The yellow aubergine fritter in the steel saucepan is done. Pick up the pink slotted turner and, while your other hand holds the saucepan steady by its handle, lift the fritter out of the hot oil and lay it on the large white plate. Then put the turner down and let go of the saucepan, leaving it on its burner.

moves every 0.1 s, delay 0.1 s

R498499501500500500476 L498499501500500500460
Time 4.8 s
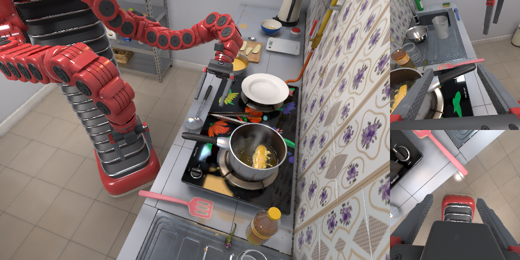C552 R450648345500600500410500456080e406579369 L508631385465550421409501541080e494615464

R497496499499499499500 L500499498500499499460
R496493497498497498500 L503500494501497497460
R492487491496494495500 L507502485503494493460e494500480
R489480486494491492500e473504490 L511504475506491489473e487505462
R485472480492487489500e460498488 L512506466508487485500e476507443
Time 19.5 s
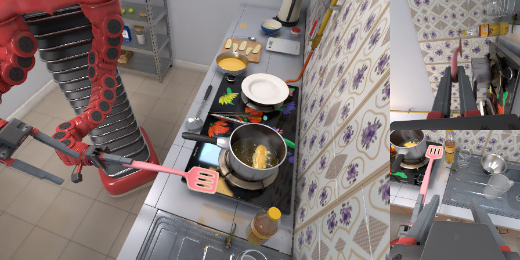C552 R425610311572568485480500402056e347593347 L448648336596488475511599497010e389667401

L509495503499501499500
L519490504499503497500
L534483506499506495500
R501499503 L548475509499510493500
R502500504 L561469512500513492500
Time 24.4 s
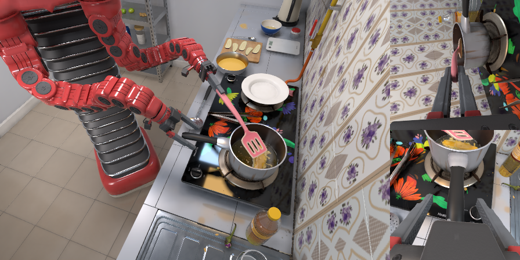C552 R499661369572569489485500401080e409635398 L523644409547526416486597522010e465654502

R506507499500500499460 L497472494520496512500
R503501499500500499460 L500471490519496512500
R501500499500500499460 L501470487519495512500
R499499500500500500460 L503473484518495512500
R499499500500500500460 L504477482517496511500
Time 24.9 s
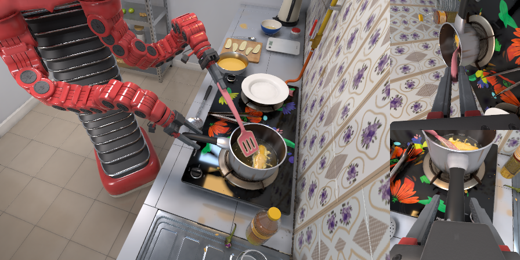C552 R501664368572568489485500401047e410635395 L524634406544556430469583546010e480630493

R499499501500500500460 L505483481515497510500
L504490482512498508500
L503496485509499506500
L503502489506499503500
L501505492501499500500
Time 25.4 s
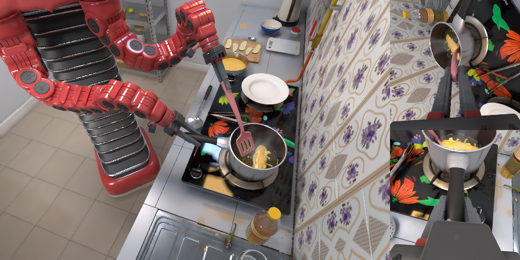C552 R501664368572568489485500401030e410635396 L526629399538572443457569558010e488616471

L499510496498498497500
L496515499494497495500
L495519500492497494500
Re500499498 L493523498490497493500e486535524
Re500499498 L493524496489497493500e485538520
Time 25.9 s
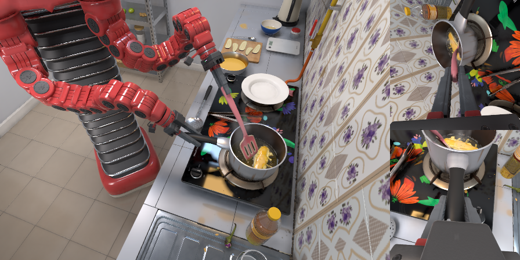C552 R502664368572568489485500401030e410635395 L526634398545566440460575552010e486620473

R498499501e499499498 L495525492489496493500e484541511
Re500501500 L497523489490496493500e485540504
L499522487491496493500e484538498
L500521485492496494500e485536492
L502518486494497494500e487534489
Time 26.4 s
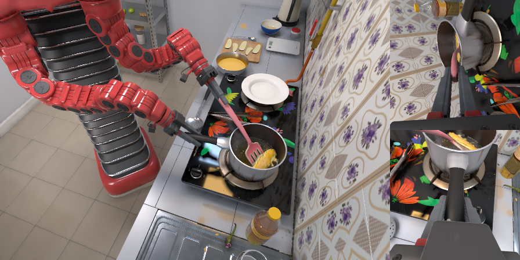C552 R501664368572568489485500401030e410635396 L525644394556550434467587538010e479636479

L504516487495498495500e489530489
L504511491496500496500e492521494
L502509496496500496500
L500505502495502496500
L498503506495503495500
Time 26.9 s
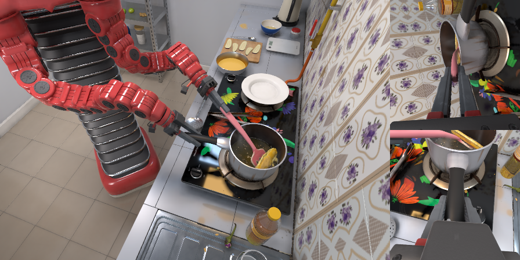C552 R501664368572568489485500401030e410636396 L527650390560540431472591530010e474647478

L498502510493504494500
L498502513492505493500e486522521
L498502514492506493500e486525520
L500502514492506493500e486526518
L500503513491507493500e486524518
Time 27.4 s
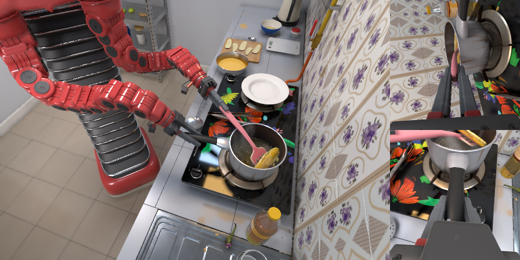C552 R501664368572568489485500401030e410636396 L527651393558529424482596522010e469654485

L501503513491506493500
L500503513491505493500
L500502513490504493500
L500501512490504493500
L500500513490503493500
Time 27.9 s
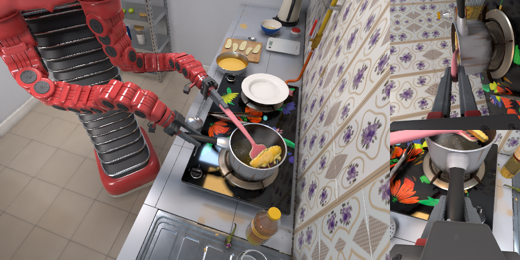C552 R501664368572568489485500401030e410636396 L527654398553514417491599512010e464663491

L498498512489501492500
L496499512489500493500
L495499511490500493500
L495496510491500494500
L496493508493500495500
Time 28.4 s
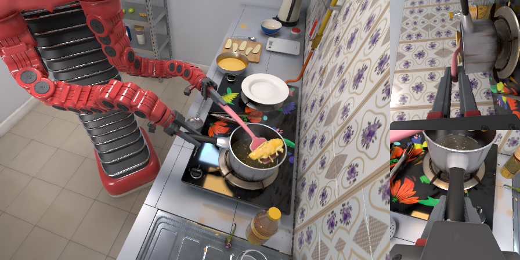C552 R501664368572568489485500401030e410636396 L527654402552498415501600498010e458674492

L496492506494500496500
L496492503
L497494502
hold
L498497501
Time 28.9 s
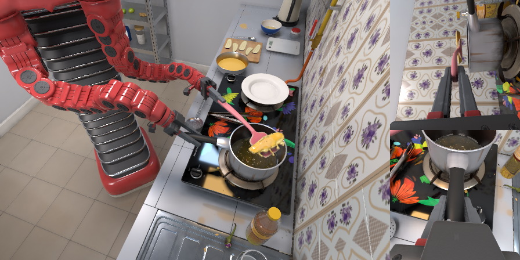C552 R501664368572568489485500401030e410636396 L526652404552491415505600492010e454679490

hold
hold
L498498504499499499500
L498498508
L499498517499498499500
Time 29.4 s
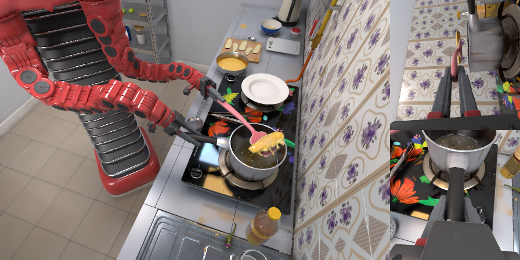C552 R501664368572568489485500401030e410636396 L526652405552491415505600492010e454679490

L500498525499497499500
L500498536499496499500
L500499545499495499500e484503521
L500499553499494499500e481504523
L501498559499493499500e479505523
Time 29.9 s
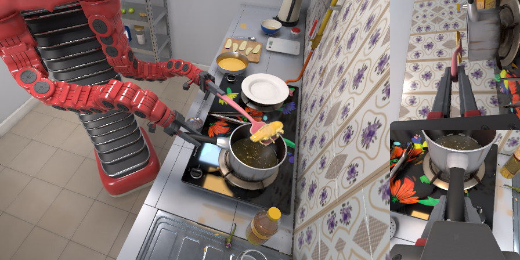C552 R501664368572568489485500401030e410636396 L526652417556490418506600492010e450680495

L501498563499493499500
L501499564499493499500
L501501564499493499500
L502504564499493499500
L502507564499493499500
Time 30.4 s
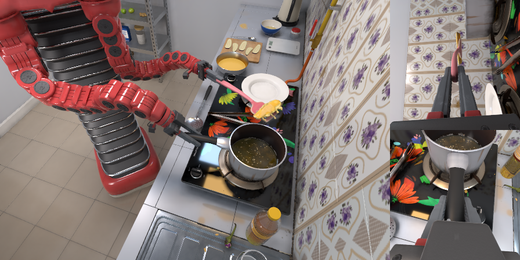C552 R501664368572568489485500401030e410636396 L527653441563491423506600493010e442682504

L503510564499493499500
L502514563499493499500
L503517563499492499500
L502518561500493499500
L503519561500492500500
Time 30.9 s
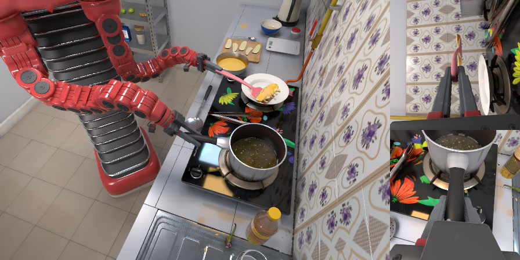C552 R501664368572568489485500401030e410636395 L529659465570490429507599493010e436686509

L502520559501493501500
L503518556501493502500e493499521
L503518550502494503500e495496522
L503515544504494504500e496493521
L503511535505495506500
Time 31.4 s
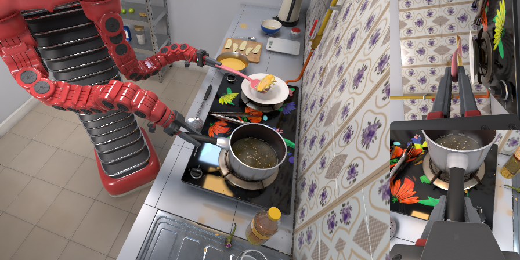C552 R501664368572568489485500401030e410636395 L530667487576493435505600495010e433687516

L502506528505496507500
L502500519506497508500
L502493512506498508500
L502487506506499507500
L501483502506500507500
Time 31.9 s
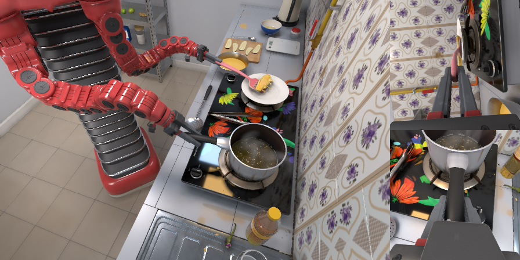C552 R501664368572568489485500401030e410636395 L532669496579508439493600504010e433681524

L500480501505500506500
L498479500505500507500
L496479502505500506500
L494480504504500506500
L491480506504500506500
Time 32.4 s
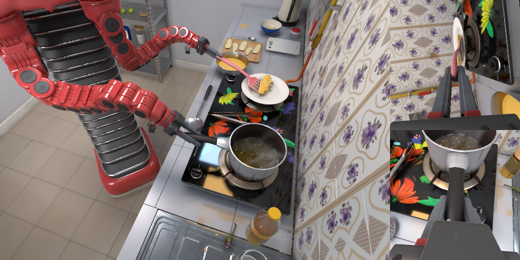C552 R501664368572568489485500401030e410636395 L532662497577521440483598512010e434670531

L490480507504501505500
L488480509504501504500
L488479511503501504500
L488476512502502503500
L489475514
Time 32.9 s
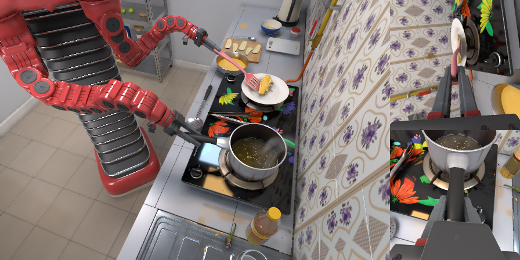C552 R501664368572568489485500401030e410636395 L528654500575529441477596518010e433660537

L490475514500503500500
L492477513499503499500
L493479511
L495482508499502498500
L496488506
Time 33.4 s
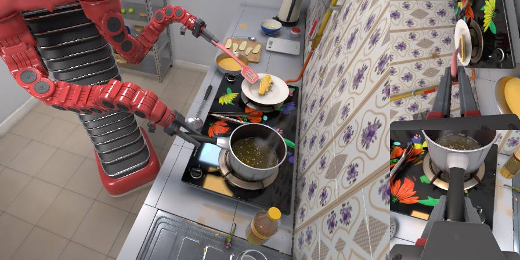C552 R501664368572568489485500401030e410636395 L525646505573530438477595519010e435654542

L497493504500501499500
hold
hold
L499498501
hold
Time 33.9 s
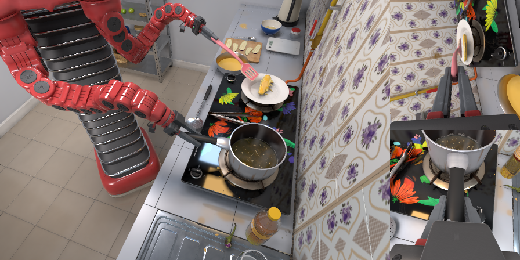C552 R501664368572568489485500401030e410636395 L524644506572529438477596519010e435653543

hold
L494499497499502500500
L489501491498505499500
L479504481497510498500
L469507471495515496500
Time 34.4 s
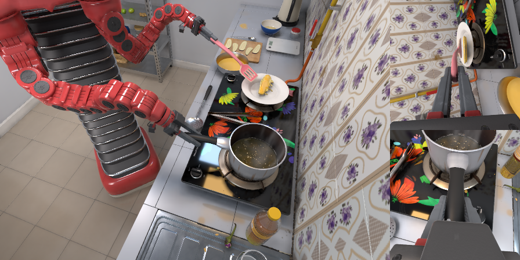C552 R501664368572568489485500401030e410636395 L523644505571529435478596519010e435653543

L459510461494520495500
L452514454492523494500
L447519448492524495500e493538478
L445523445493524495500
L443530442494524496500e486538469
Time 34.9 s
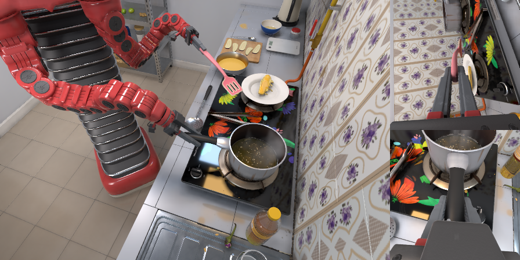C552 R501664368572568489485500401030e410636395 L507650488553518417489598514010e433665538

L444534441494523496500e482535467
L444538439494522497500e479532466
L444540439495521498500e477528466
L448542438495520498500e477524468
L453544438495518498500e481524467
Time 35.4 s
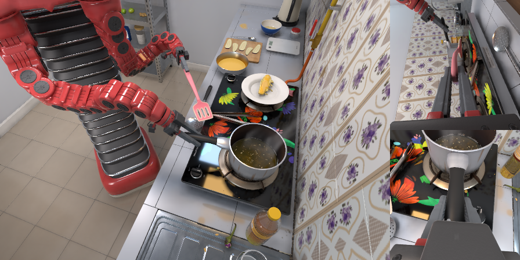C552 R501664368572568489485500401030e410635395 L486664465527510404496600509010e425679525

L463547436495516499500
L472548434495514499500e495526463
L481550434496512499500e502525465
L487551435496510499500e506525464
L491550440497508499500
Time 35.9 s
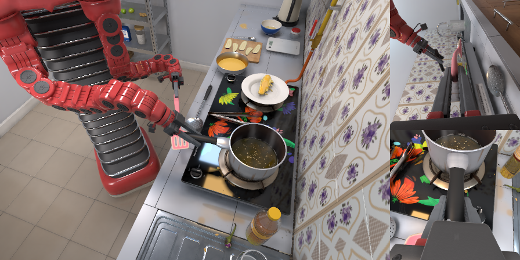C552 R501664368572568489485500401030e410636396 L474683440507501400499600501010e420689511

L493548446497506500500
L496541456497504500500
L499535465497502500500
L500529476498501500500
L500524483498500500500
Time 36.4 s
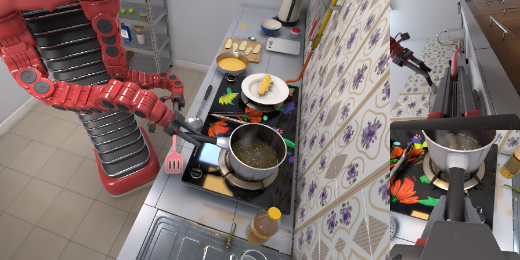C552 R501664368572568489485500401030e410635396 L473700421500495400500600495010e424699498

L499520491497500500500
L499517495497500500500
L499514498497500500500
L498513499497500500500
L498509500
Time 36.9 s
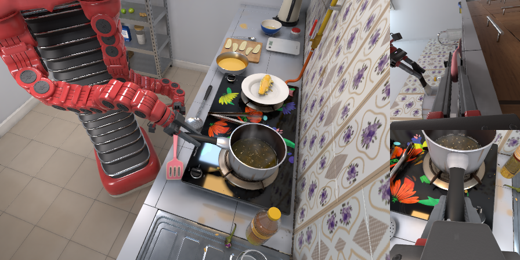C552 R501664368572568489485500401030e410635396 L473708418500491400499600491010e425703493

L498507500498500500534
L499504501
L499502501499500500500
hold
hold
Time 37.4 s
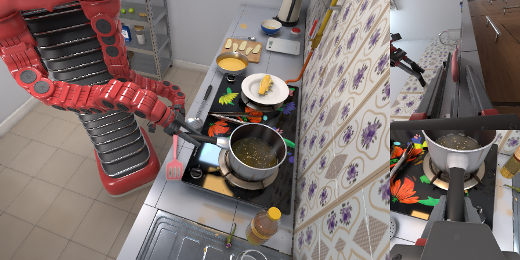C552 R501664368572568489485500401030e410635396 L473710418500489401499599489043e426704492

hold
hold
hold
hold
L499499500
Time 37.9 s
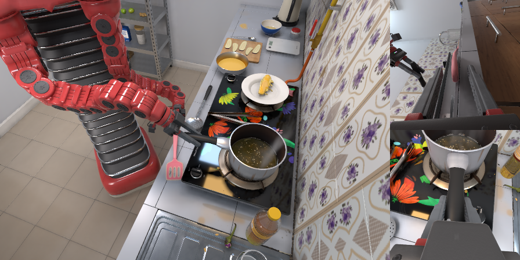C552 R501664368572568489485500401030e410635396 L473710418500489401499599489044e426704492

hold
hold
hold
hold
hold
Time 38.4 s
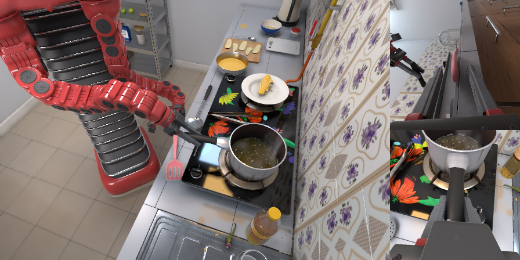C552 R501664368572568489485500401030e410635396 L473711418500489401499599489044e426704492

L500499500
hold
hold
hold
R499499500499500500538 L499499505
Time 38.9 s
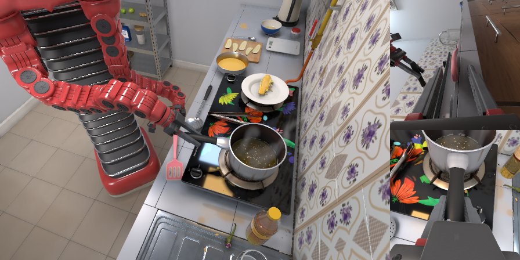C552 R501664368572568489485500401030e410635396 L473711418500489401499599489044e426704492

L499500511
R498498501 L499501521
R496495501 L498502531
R489488502 L496501541e500494529
R480480503 L492499549e498490536
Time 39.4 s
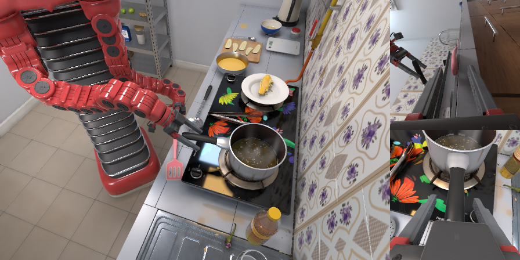C552 R501664369572569489485499401068e410636396 L473711424500489401499599489044e426704495

R469469504 L487495554e494485542
R460462506 L484491555e491481543
R455456506 L483488549e490482537
R455458507501500500500 L483488540
R462465506 L488491528
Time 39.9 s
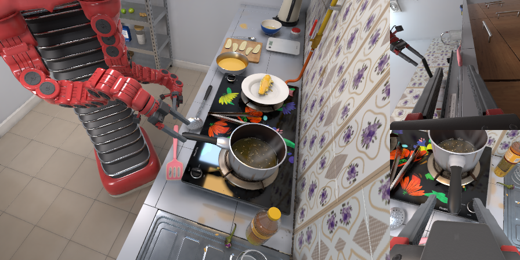C552 R488651370573568488485499401068e408634403 L469709444500489401499599489044e424698510

R471474505 L492494517
R482483503
hold
hold
hold
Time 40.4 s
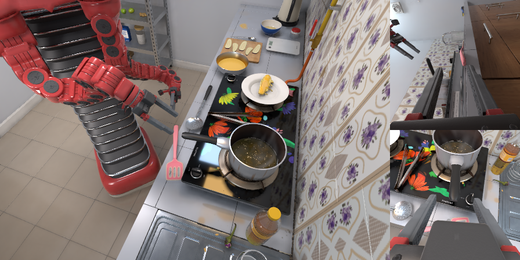C552 R479643372573568489485500401068e407629408 L466708450500489401499599489044e421696515

hold
hold
hold
hold
hold
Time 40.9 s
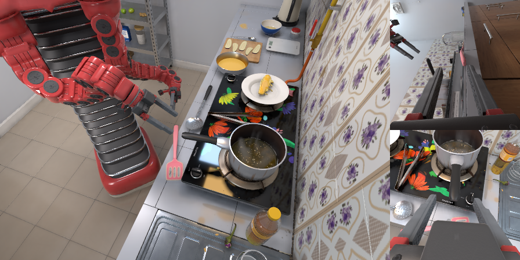C552 R479643372572568489485500401068e407629407 L466708450500489401499599489044e422696515

hold
hold
hold
hold
hold
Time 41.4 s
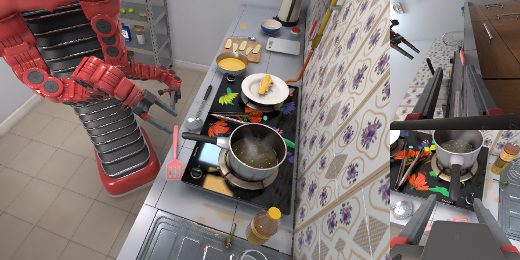C552 R479643372572568489485500401068e407629407 L466708450500489401499599489044e422696515

hold
hold
hold
hold
hold
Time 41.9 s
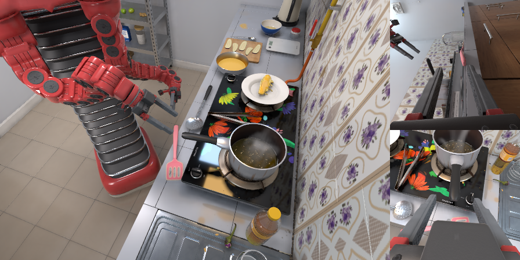C552 R479643372572568489485500401068e407629407 L466708450500489401499599489044e422696515

done
